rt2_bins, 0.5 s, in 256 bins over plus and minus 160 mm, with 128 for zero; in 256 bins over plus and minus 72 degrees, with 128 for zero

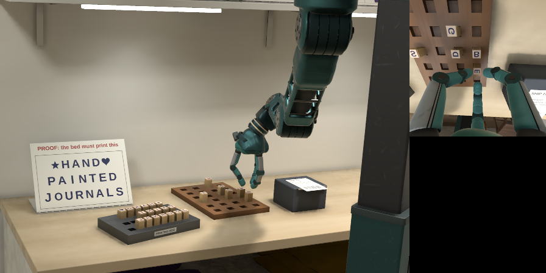R 444 -360 75, 0 0 -100, -83 -56 0, 25, tips 0 -20 152, 18 10 153, -18 10 153. Base. Camera -545 1348 649, 55 -81 -22, -82 -57 5

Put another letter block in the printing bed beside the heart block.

0 129 128 122 128 128 128 212 128 128 128 128 128 128 128 128 128 128 128 128
